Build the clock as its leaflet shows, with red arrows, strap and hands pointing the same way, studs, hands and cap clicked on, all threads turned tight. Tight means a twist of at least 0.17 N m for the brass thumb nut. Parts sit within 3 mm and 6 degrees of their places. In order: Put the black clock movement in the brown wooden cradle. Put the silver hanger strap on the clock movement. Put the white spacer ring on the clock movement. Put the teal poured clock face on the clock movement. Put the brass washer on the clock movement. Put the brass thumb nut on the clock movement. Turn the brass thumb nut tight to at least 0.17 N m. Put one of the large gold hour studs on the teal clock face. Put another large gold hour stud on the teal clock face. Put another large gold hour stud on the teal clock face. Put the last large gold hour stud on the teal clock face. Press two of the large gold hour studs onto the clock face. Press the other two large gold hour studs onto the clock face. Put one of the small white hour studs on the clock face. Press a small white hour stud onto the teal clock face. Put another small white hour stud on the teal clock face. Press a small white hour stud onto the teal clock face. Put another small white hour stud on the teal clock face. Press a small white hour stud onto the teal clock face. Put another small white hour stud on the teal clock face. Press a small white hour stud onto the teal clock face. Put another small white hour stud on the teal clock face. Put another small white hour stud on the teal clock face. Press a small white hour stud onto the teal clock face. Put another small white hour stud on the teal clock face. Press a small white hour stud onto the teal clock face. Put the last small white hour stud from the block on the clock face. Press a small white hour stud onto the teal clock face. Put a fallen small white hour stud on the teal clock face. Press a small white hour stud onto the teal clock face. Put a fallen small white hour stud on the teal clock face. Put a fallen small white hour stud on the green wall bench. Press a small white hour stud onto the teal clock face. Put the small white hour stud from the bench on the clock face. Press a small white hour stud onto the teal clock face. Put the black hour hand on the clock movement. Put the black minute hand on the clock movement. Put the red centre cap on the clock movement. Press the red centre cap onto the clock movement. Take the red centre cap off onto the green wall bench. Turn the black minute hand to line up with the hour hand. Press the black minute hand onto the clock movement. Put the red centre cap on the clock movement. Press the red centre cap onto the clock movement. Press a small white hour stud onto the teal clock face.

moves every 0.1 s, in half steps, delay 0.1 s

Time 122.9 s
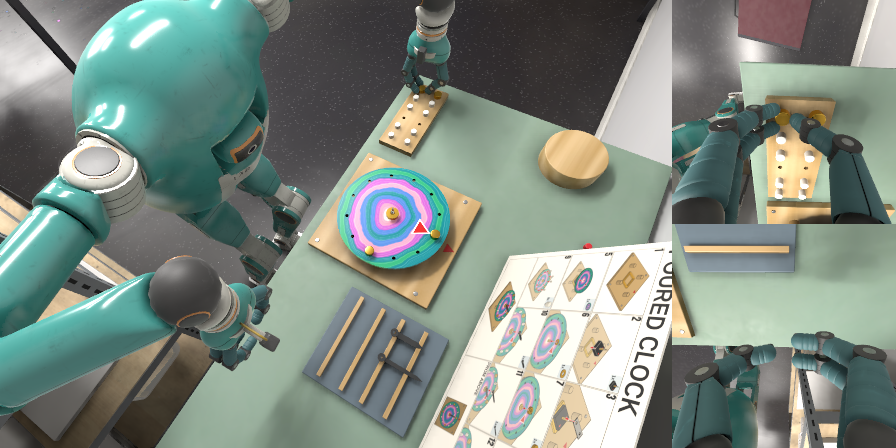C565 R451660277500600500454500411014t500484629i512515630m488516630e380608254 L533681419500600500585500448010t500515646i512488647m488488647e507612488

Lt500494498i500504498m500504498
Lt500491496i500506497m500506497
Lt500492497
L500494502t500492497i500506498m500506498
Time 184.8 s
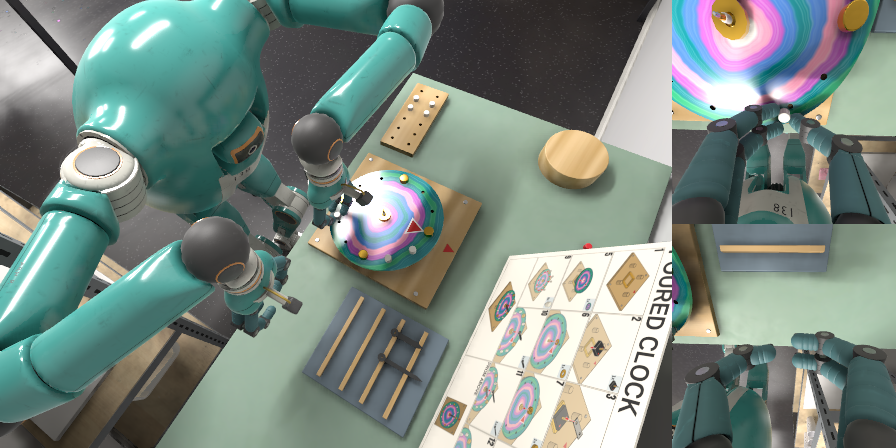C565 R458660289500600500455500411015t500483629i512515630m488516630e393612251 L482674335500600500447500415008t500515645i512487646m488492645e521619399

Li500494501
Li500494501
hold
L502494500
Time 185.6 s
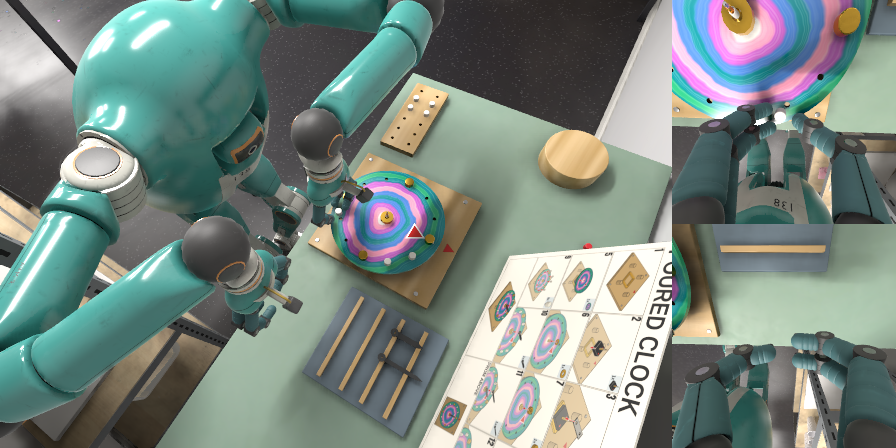C565 R458660290500600500454500411015t500483629i512515630m488516630e394612251 L482671336500600500448500415019t500518645i512479647m488484646e521617400

R541528575500514500500e588512505 L549496581500446500500t500500501
R547530587500514500500 L560508601500434502500t500501500
R547530591502516500500 L562512603500432502500i500502500
R549532591502516500500 L562512601500432500500
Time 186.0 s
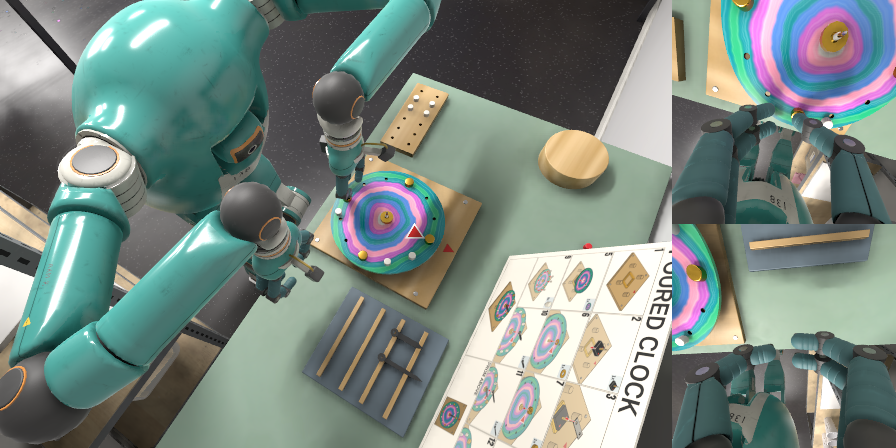C565 R466665304500600500446500416015t500483629i512515630m488516630e412615253 L492669351500600499481499402018t500518646i512482647m488484646e526614418

R547532589502516500500 L562514601502434500500
R543528583500514500500e595512545 L562514601502432502500
R537524571500512500500 L562514601502432500500
R527518550502510500500 L562512601500434500500
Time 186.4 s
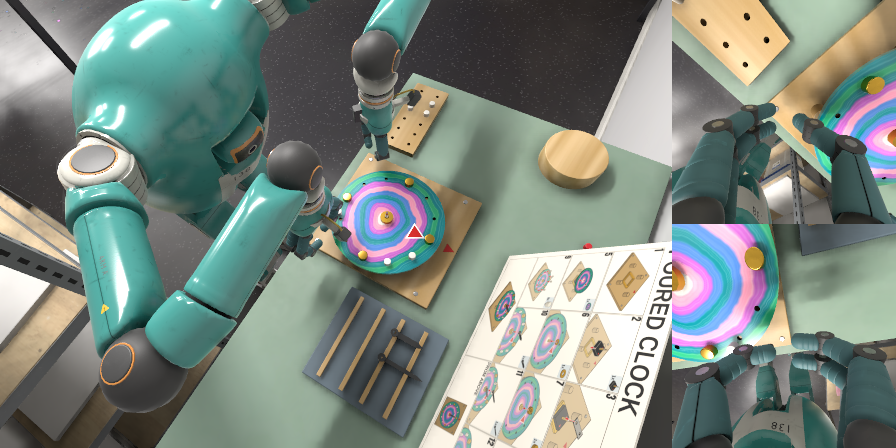C565 R476672324500600500437500423015t500483629i512515630m488516630e435619261 L505672373500600499532500405018t500518646i512483647m488484646e528615445

R516514530 L559512599500434500500e460488617
R506510514500502498500 L555512593502438500500
R502504504 L549510581502446500500
R500502500500500500500 L539510561502458500500
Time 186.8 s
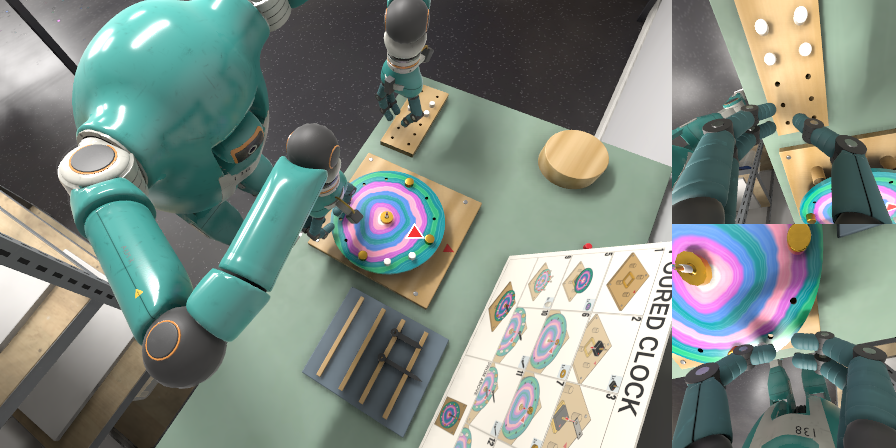C565 R481675331500600500433500426015t500483629i512515630m488516630e443621266 L518675395500600499573500431018t500518646i512483647m488484646e520613470

L525506538500474500500
L512502520500488500500
hold
L502500500
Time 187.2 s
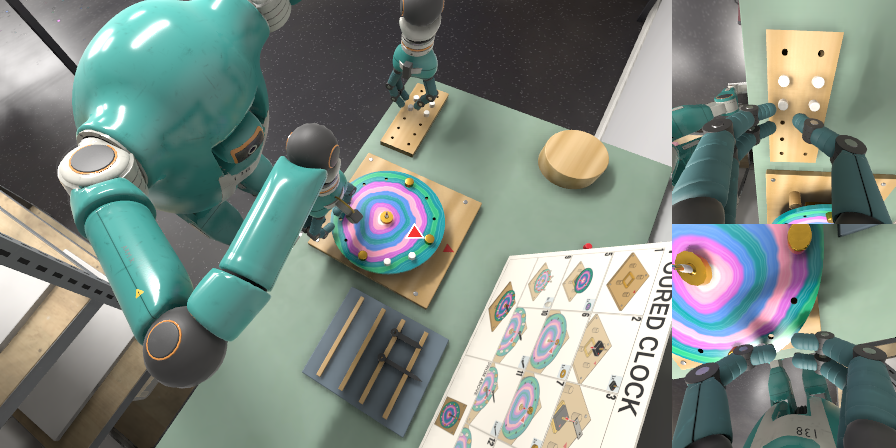C565 R481675331500600500433500426014t500484629i512515630m488516630e443621266 L524676405499600499586500449018t500518646i512483647m488484646e514613479

Rt500499501
hold
R500500500
hold
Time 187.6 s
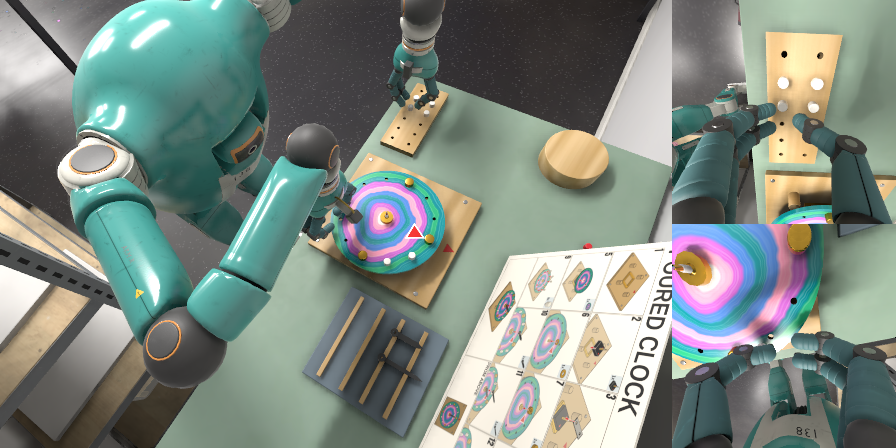C565 R481675331500600500433500426015t500484629i512515630m488516630e443621266 L524676405500600500586500449018t500518646i512483647m488484646e514613479

hold
R508510502 L500512500502498500500
R514518504 L498524502
R510522502 L498526502500498500500
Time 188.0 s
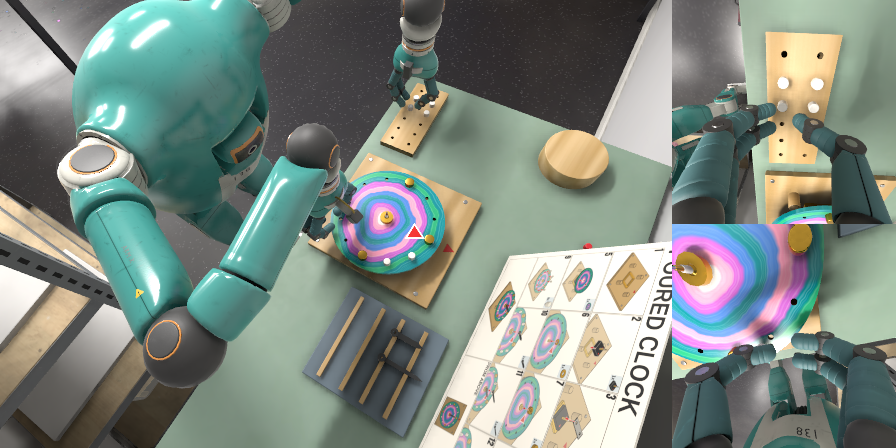C565 R481676331500600500433500426015t500484629i512515630m488516630e444622266 L524677405500600500586500449018t500518646i512483647m488484646e515613478

R504520502 L500520500
R500520500 L500510500
R500524500
R500524500t500500501 L500502500t500499500
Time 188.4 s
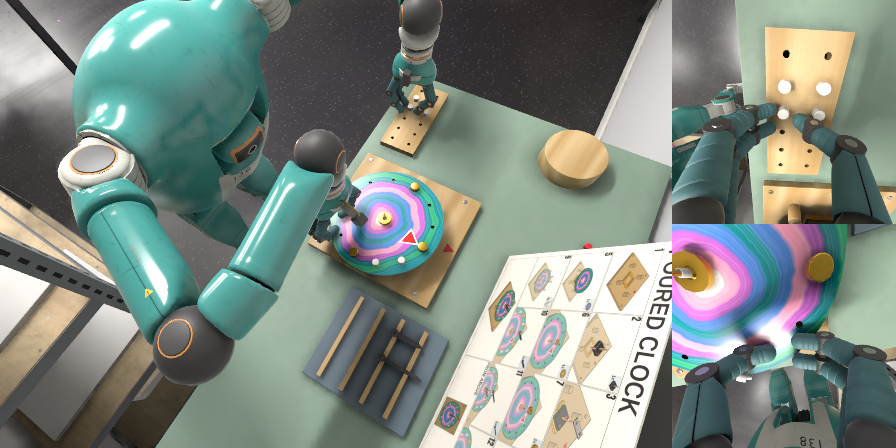C565 R482680332500600500433500426014t500484629i512515630m488516630e445624267 L524681405500600500587500450018t500518646i512483647m488484646e515615478

R500524500t500499501i500501502
Rt500499502
R500522498t500499502i500502503m500499500
Rt500502501i500499502m500497499
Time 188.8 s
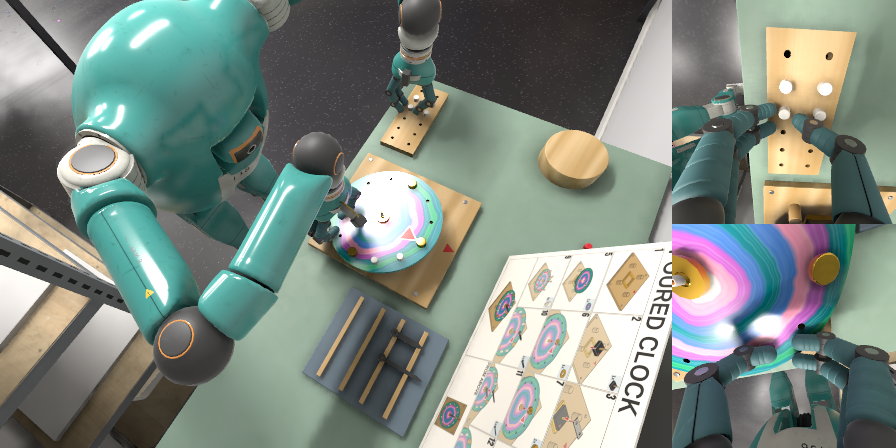C565 R482681332502600500433501426014t500484627i512515628m488516630e445625267 L524681405500600500587500450017t500518646i512483647m488484646e515615478

Rt500506498i500496500m500494497
Rt500508497i500494499m500492496
Rt500506499m500494497
Rt500502501i500496502m500497499
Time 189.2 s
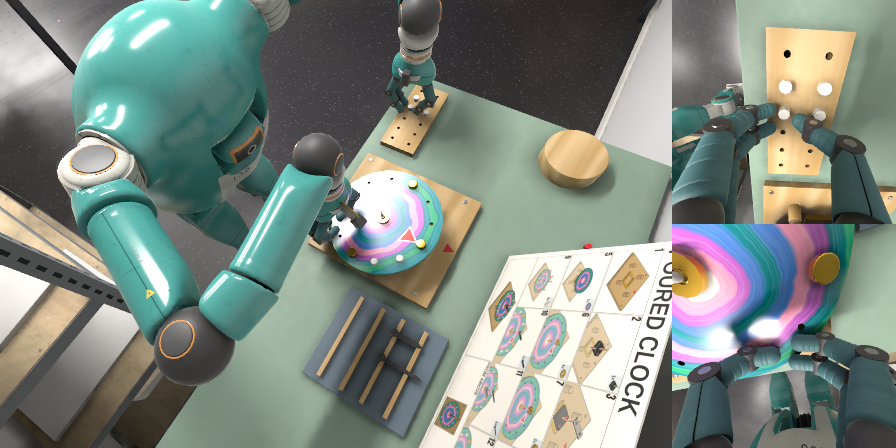C565 R482682332501600500433501426005t500489624i512514626m488510628e445625266 L524681405500600500587500450017t500517645i512483647m488484646e515615478

Rt500498503i500499504m500502502
Rt500496503m500504502
Rt500495504i500502504m500505502
R502522500t500494505i500503505m500505502 Lt500501500
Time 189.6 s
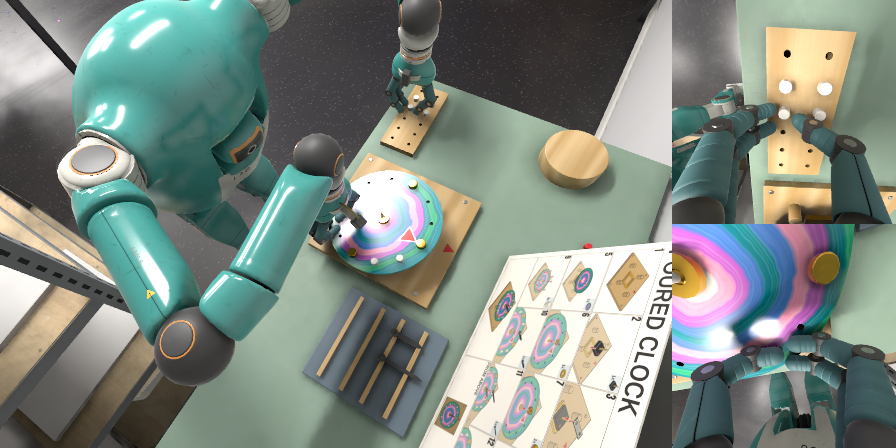C565 R482682332501600500433501426001t500491624i512511625m488509628e445625266 L524681405500600500587500450017t500517645i512483647m488484646e515615478

R502526500
Rt500494505
Ri500504505
Rm500504503
R502526500t500493506i500504506
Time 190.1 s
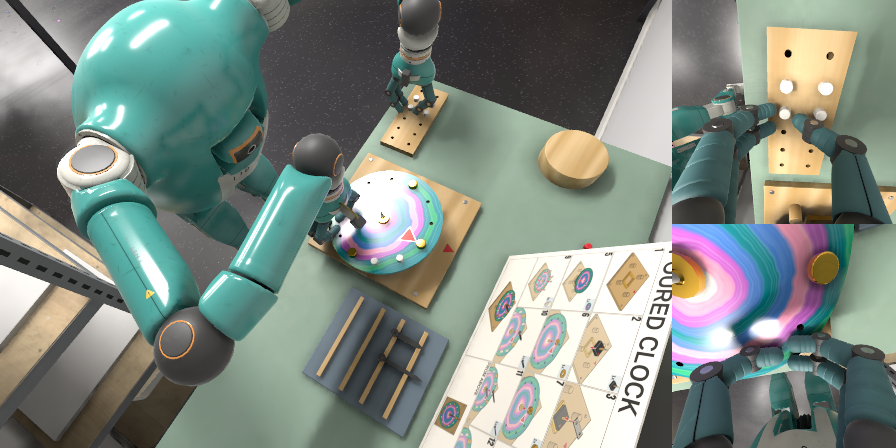C565 R482682332502600499433501426003t500491624i512511625m488511628e445626266 L524682405500600500587500450017t500518645i512483647m488484646e515615478

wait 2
Lt500495500i500505500m500504500
hold
Lt500495500i500505500m500504500
Lt500495500i500505500m500505500
Lt500495500i500505500
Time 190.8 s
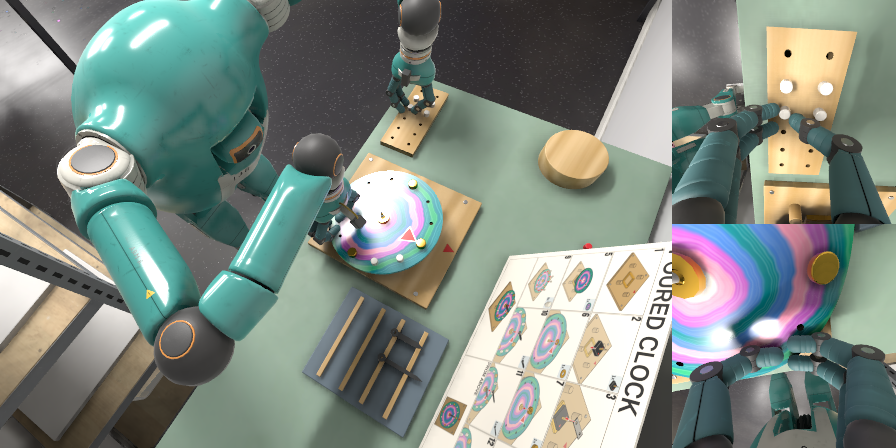C565 R482682332502600499433501426003t500491624i512511625m488511628e445626266 L524681405500600500587500450009t500514645i512488647m488487646e515615478

Lt500501500i500501500m500505500
Li500500499m500505500
Lt500501499m500505500
Lt500495498i500504498m500501499
